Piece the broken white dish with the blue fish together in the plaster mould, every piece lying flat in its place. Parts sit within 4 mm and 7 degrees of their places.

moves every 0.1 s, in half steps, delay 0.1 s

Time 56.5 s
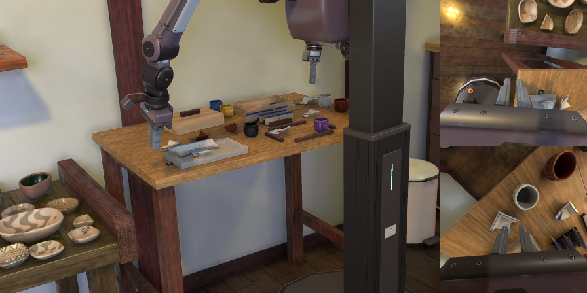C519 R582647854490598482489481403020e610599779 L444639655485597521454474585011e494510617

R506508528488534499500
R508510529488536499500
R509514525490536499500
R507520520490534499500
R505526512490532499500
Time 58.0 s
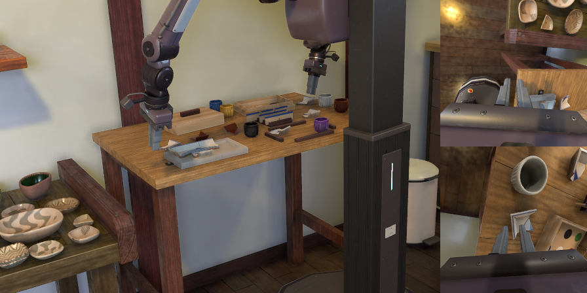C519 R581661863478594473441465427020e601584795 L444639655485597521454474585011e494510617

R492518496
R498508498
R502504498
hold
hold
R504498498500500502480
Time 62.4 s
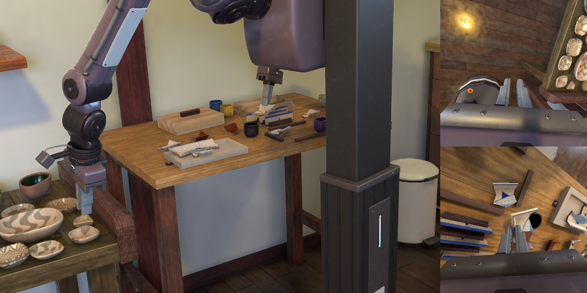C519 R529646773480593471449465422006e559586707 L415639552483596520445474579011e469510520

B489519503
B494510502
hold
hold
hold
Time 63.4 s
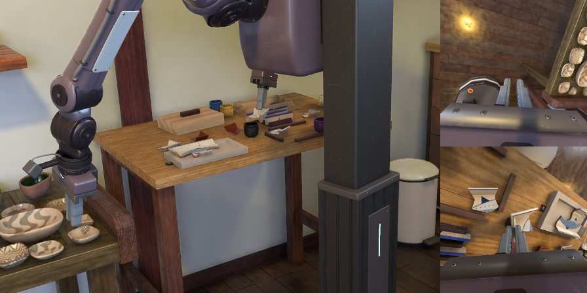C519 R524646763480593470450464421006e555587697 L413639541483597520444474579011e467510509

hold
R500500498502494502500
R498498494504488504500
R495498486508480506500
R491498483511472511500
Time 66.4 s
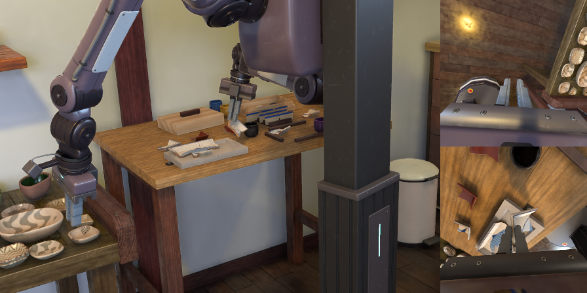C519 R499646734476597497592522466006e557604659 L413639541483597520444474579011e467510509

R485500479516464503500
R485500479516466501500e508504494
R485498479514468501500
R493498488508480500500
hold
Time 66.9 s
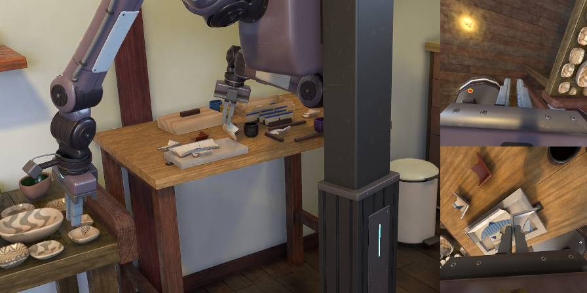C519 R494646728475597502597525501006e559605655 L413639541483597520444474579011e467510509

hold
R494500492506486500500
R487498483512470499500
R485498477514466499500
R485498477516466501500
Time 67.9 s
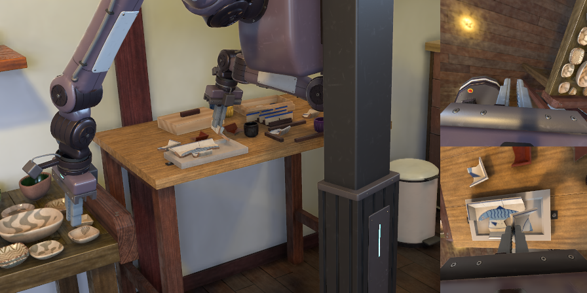C519 R486646720474596510585518550006e564607652 L413639541483597520444474579011e467510509

R485498479514466497500
R485498479516468497500
R485498479516466497500
R485498479514466497500
R485498479514466497500
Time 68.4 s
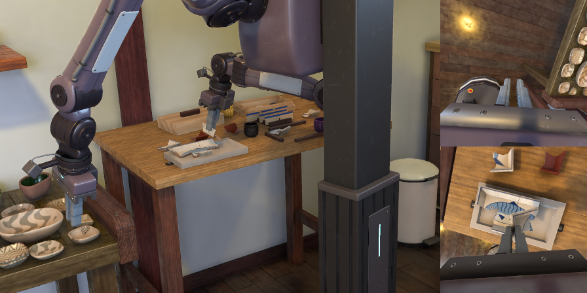C519 R481646714473595515563505577006e569608654 L413639541483597520444474579011e467510509

R485498479514466495500
R483498479514466495500
R483500479516468495500
R485498479516468495500
R487498479514466493500
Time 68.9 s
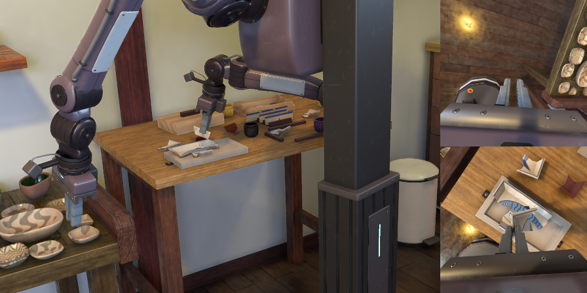C519 R476646708473594520535490593006e572608659 L413639541483597520444474579011e467510509

R485498479514466493500
R483498479514466493500
R485498479514468493500
R485500479516468493500
R485502479516466493500
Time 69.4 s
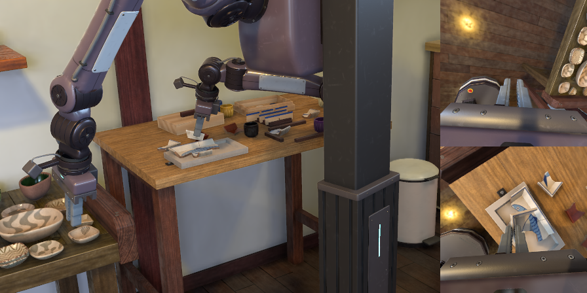C519 R471646702473593525502475597005e573607666 L413639541483597520444474579011e467510509

R485510481515466491500
R489522483515468491500
R493532488515470491500
R498536494512472493500
R500528498508480494500
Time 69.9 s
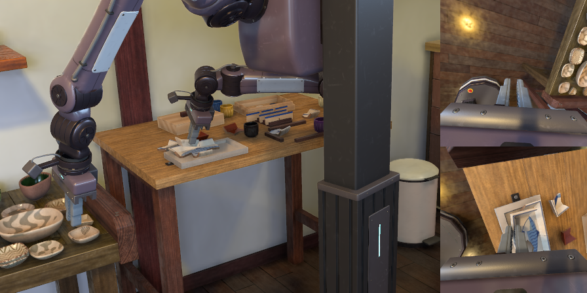C519 R467651698472591531470462587005e573604674 L413639541483597520444474579011e467510509

R502516500504490496500
R504506500502496500500
hold
hold
hold
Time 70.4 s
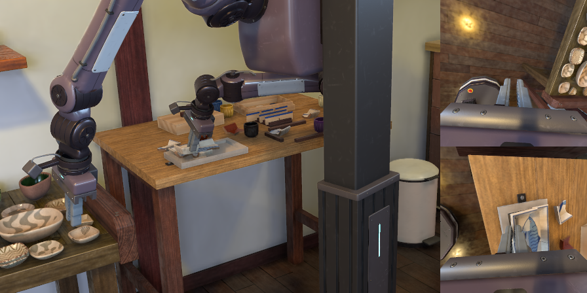C519 R467655698472590532460459582005e573603677 L413639541483597520444474579011e467510509

hold
hold
R500508498502500500500
R500520500504500500500
R504520506504500502500
R506514508502500500500
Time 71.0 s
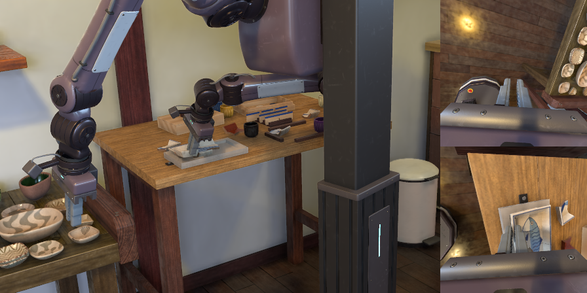C519 R466658697472590533460457581005e573603678 L413639541483597520444474579011e467510509

R506512506506500496500
R502510502510500493500
R502506502513500491500
R502504500508500492510
R502502500504500496506
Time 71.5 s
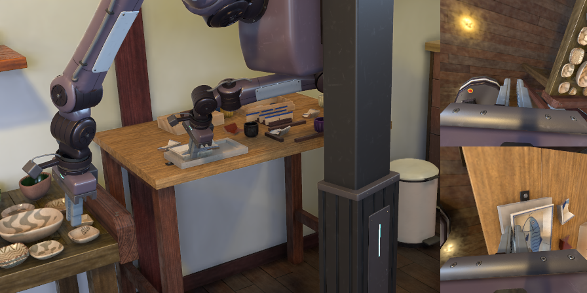C519 R467661699477588541458453578005e570600682 L413639541483597520444474579011e467510509

hold
R504500500
hold
hold
hold
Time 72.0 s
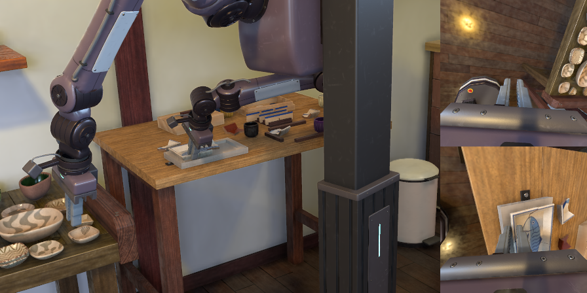C519 R467662699478588541457453577011e569600683 L413639541483597520444474579011e467510509

hold
R504490496
R506478492500500500508
R506464492500498500500
R504452496500496502500
R493454514500494502500
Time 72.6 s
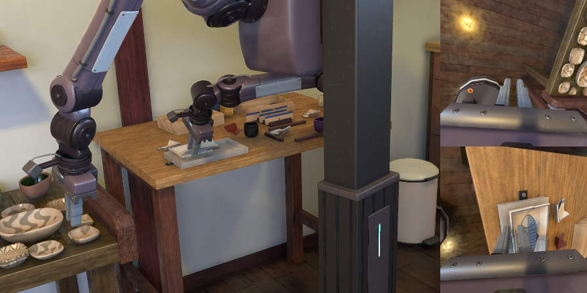C519 R468656697477588541456453577019e570600683 L413639541483597520444474579011e467510509

R480464535502490500500
R467478556502488500500
R458490572502488500500
R455496579502488502500
R455500577502488502500
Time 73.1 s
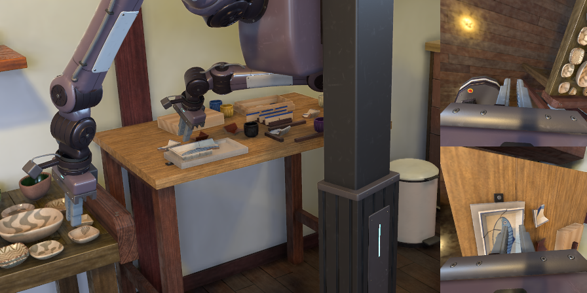C519 R459649711473588540449452571019e566599683 L413639541483597520444474579011e467510509

R460508570502488502500 L504498498
R466516558502488502500
R480522539502490502500
R491526521502490502500
R497522510
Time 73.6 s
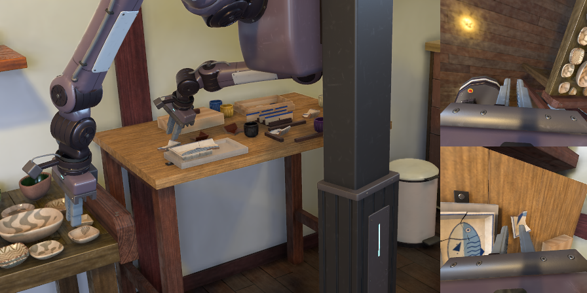C519 R450654727468587538442450565019e555594687 L413639541483597520444474579011e468510509

R502512504500496500500
R502504500
hold
hold
hold
R503514510500500502500
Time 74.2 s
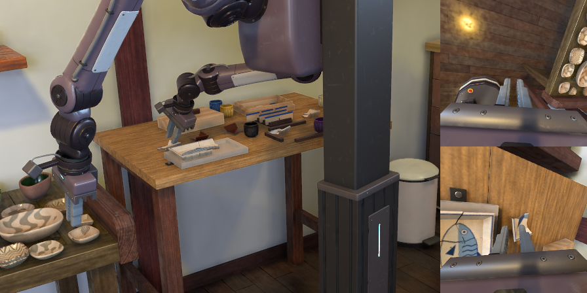C519 R449657728466587537440450563019e554593688 L413639541483597520444474579011e468510509

R503530520
R501532522
R497524518
R497516512
R502508504
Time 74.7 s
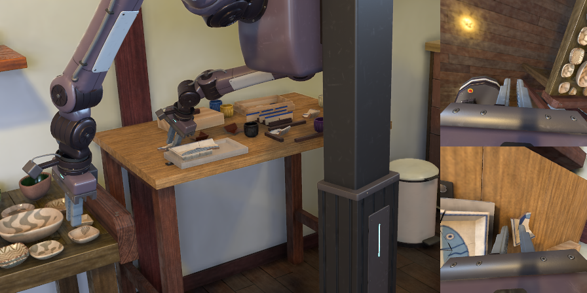C519 R449664733466587537441450563019e551591688 L413639541483597520444474579011e468510509

R502502500
hold
hold
R502496500500500502481
hold
hold
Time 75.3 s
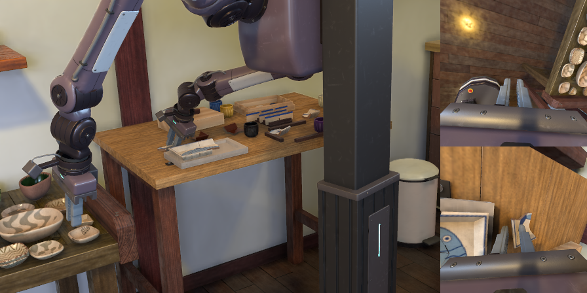C519 R448665733465586537441450563019e550591688 L413639541483597520444474579011e468510509

hold
hold
hold
hold
hold
R504486500
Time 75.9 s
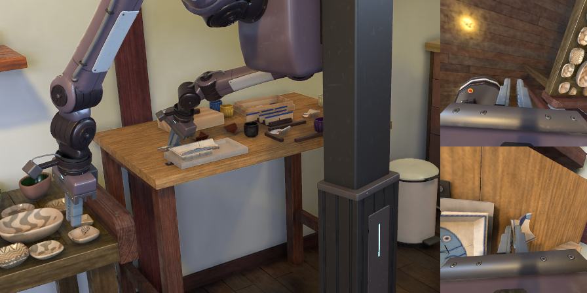C519 R448665733465586537441449563005e551591688 L413639541483597520444474579011e468510509

R504472500
R506450500500496498500
R512434501500488498500
R524436501500478498500
R540448502500470498500
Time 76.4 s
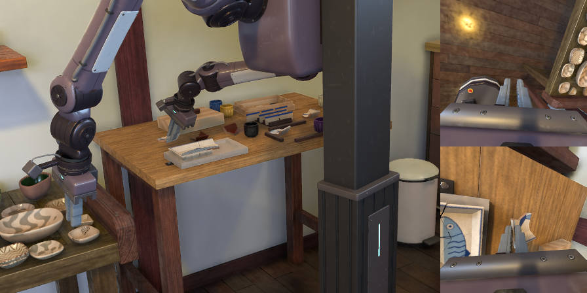C519 R449654733464586535438450560005e554592690 L413639541483597520444474579011e468510509

R550466503498466498500
R556486501498464498500
R560498502498464498500
R560500504498464496500
R558498503498464496500
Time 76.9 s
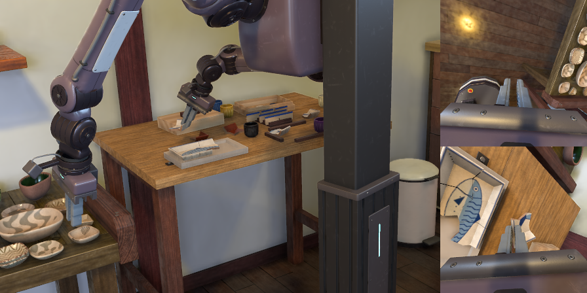C519 R463647734457588522421452538005e568594693 L414639541483597520444474579011e468510509

R558498501498464498500
R560500502498462498500
R560500502498464496500
R558498501498464496500e523490513
R558498503500464498500
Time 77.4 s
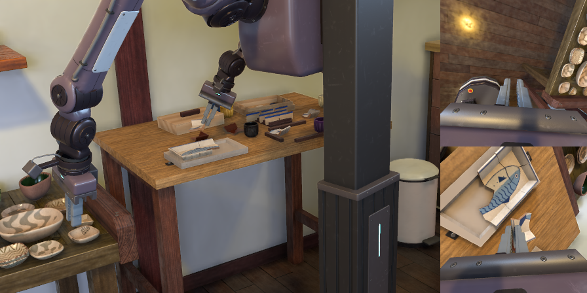C519 R479647734455589506411455508005e578592697 L414639541483597520444474579011e467510509

R560500504498464498500
R560502502498464496500
R552510501498464496500e518472527
R544520503500464498500e514464535
R532526504500466498500e500468530
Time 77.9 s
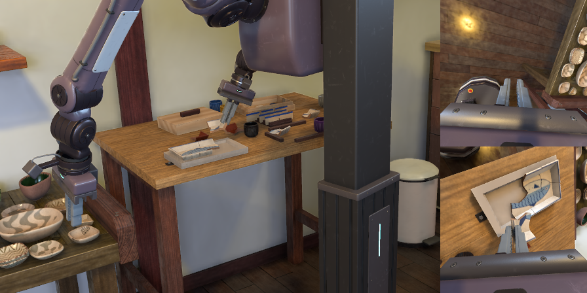C519 R494648735459591490412458477005e585587702 L414639541483597520444474579011e467510509

R520530501498470498500e483480519
R510524501498480498500
R502514498500488500500
R502506498
hold
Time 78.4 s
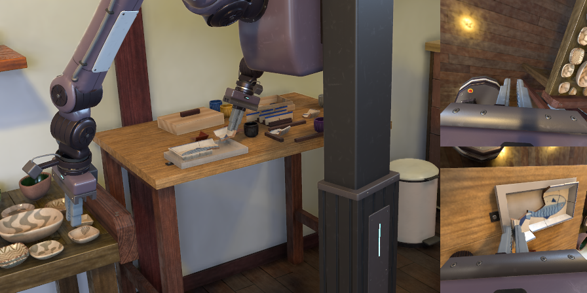C519 R499655735464591479420459457005e583582707 L413639541483597520444474579011e467510509

hold
R504510500502500500500
R502520500
R498522498
R496516496
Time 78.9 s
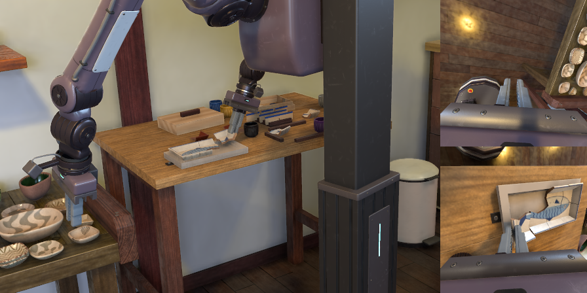C519 R499658735464591480420459456005e583583707 L414639541483597520444474579011e467510509

R496512496498500506500
R500512496495500510500
R502508498493500512500
R504506500496500508510
R504502500498500504506
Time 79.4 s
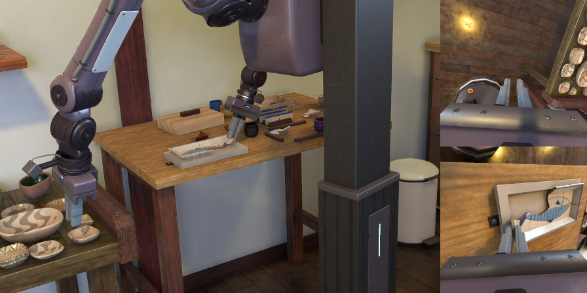C519 R497661734459588477423453457005e582584705 L413639541483597520444474579011e467510509

R502502500
hold
hold
hold
hold
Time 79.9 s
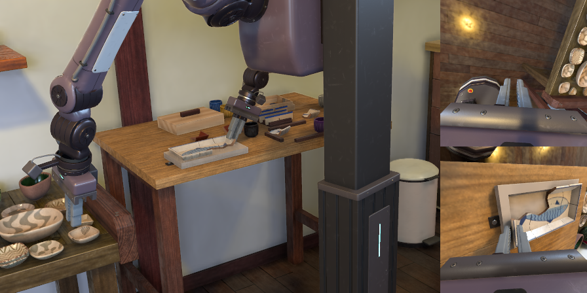C519 R498662734457587476424451458011e582584705 L413639541483597520444474579011e467510509

hold
R506490502
R512480505500502500509
R521464509500506498500
R531452514502512498500
R543454521502520496500
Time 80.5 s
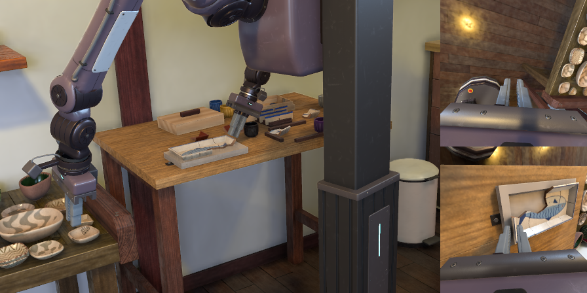C519 R500658735458588477422452460011e586583706 L413639541483597520444474579011e467510509

R553462523500528494500e560480506
R557476525500534496500
R559492526500536496500
R561498526502536496500
R559498526502534498500
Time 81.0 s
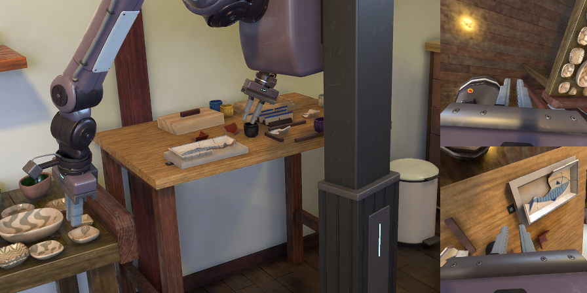C519 R514649742457590490412456482020e602579705 L414639541483597520444474579011e467511509

R559500524502534498500
R559500524502536500500
R559500524502536500500
R559500526502536502500
R559500526502536502500
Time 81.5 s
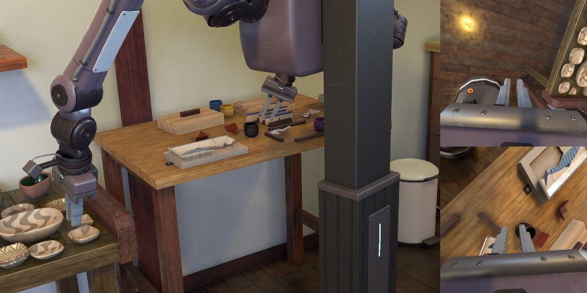C519 R530649748458590507410457512020e618575700 L414639541483597520444474579011e467511509

R559502524502536504500
R553508521502534504500
R543518519502534504500
R529526514504534506500
R518530505504530506500
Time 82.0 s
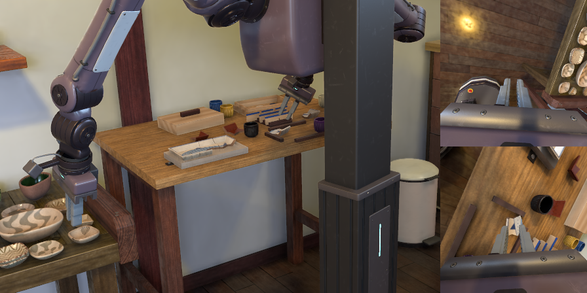C519 R544651755460589522421454541020e629571693 L414639541483597520444474579011e467511509

R510522501502520504500
R504514500502512502500e499516484
R502506500
hold
hold
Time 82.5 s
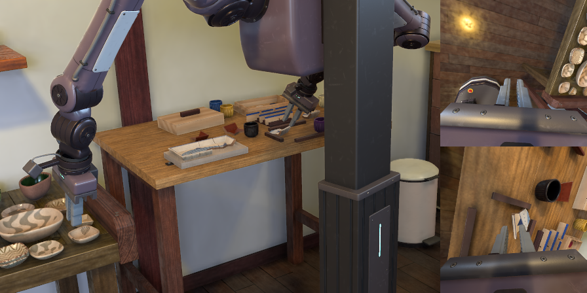C519 R547657756461587531431450553020e630574688 L414639541483597520444474579011e467511509

R497514510500500502500
R493530520498498502500
R491530521498498502500
R493526518
R495518510
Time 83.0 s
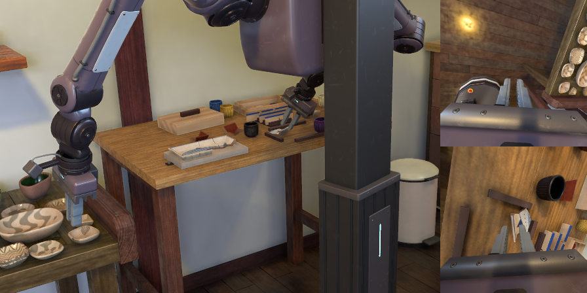C519 R545662759460587530431450553020e626578690 L414639541483597520444474579011e467511509

R498508502
R500500500
hold
R502500500500500500480
hold
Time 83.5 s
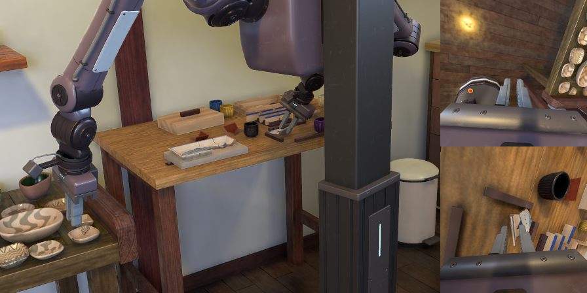C519 R544664761460587530431450553020e623579690 L414639541483597520444474579011e467511509

hold
hold
hold
hold
hold
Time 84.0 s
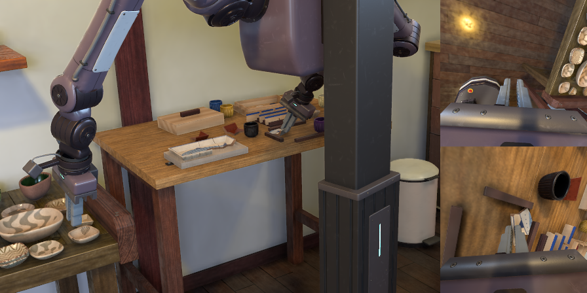C519 R544665761460587530431450553006e623580690 L414639541483597520444474579011e467511509

hold
R500486498
R500472498
R496450494500502500500
R489434487500504500500
R476436472498508498500
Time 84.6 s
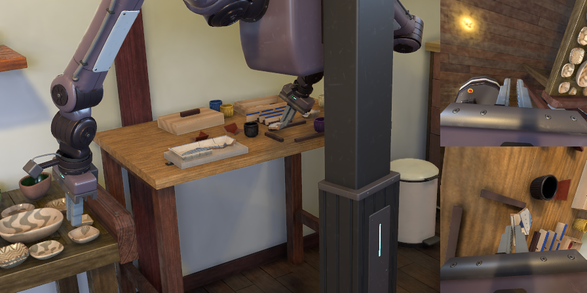C519 R543656760461587531432450554006e625577691 L414639541483597519444474579011e467511509

R458448457496510498500
R445468447496512498500
R436488436496512498500
R432496434498512498500e461548488
R432498434498512498500
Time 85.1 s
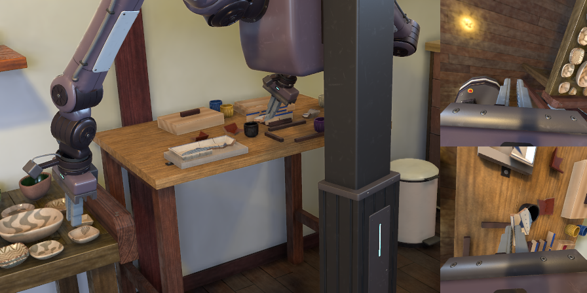C519 R529647746466588532437453562006e623579691 L414639541483597519444474579011e467511509

R434500432498512500500
R434500432498512500500
R434498434496512498500
R434498434496512498500
R434502432498512498500
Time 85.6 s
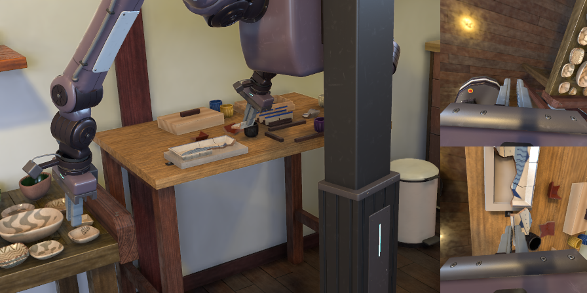C519 R509647728471590533444456570005e608592687 L414639541483597520444474579011e467511509

R434504434498514498500
R441510440498514500500
R453518451498512500500
R470526466498510500500
R483532481498510498500
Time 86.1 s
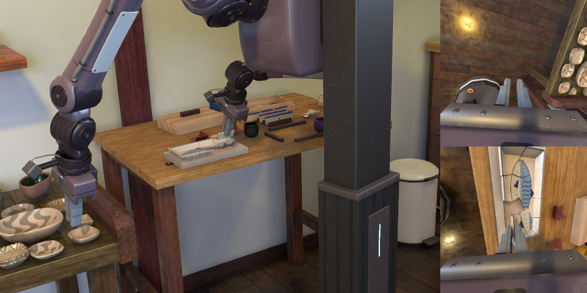C519 R493650712477591535453458578005e592600684 L413639541483597520444474579011e467511509

R494526492500508500500
R500514498500504500500
R504506500
hold
hold
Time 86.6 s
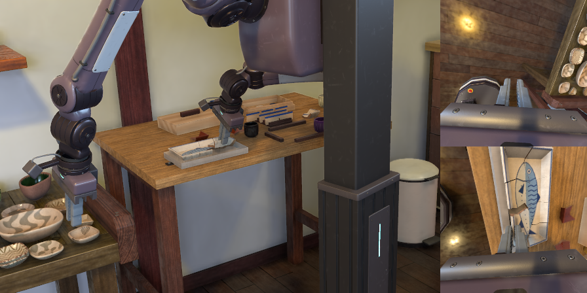C519 R491656711480591536456459580005e589599686 L414639541483597520444474579011e467510509

hold
R502508500
R502518502500502502500
R498518504
R492516504
R490512501506498504500
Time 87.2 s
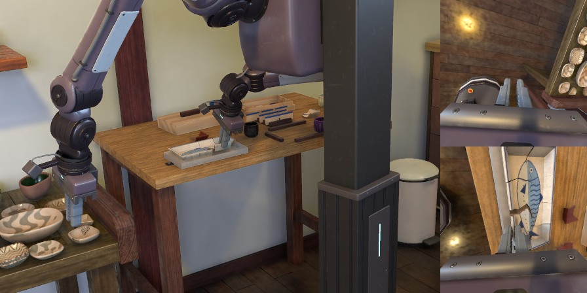C519 R491659711480591536457459580005e589598687 L413639541483597520444474579011e467510509

R494510500512500507500
R500508500512500507500
R502506498510500507510
R502502498504500504506
R502500500
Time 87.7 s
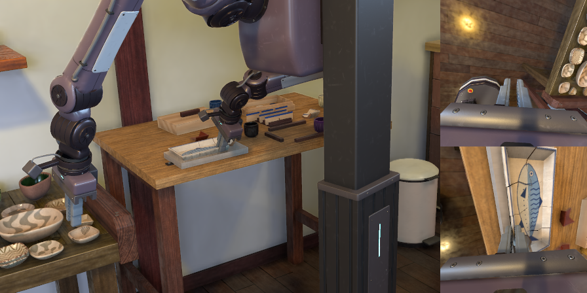C519 R489662711476587543459450576006e589593695 L413639541483597520444474579011e467510509

hold
hold
hold
hold
hold
R506492496
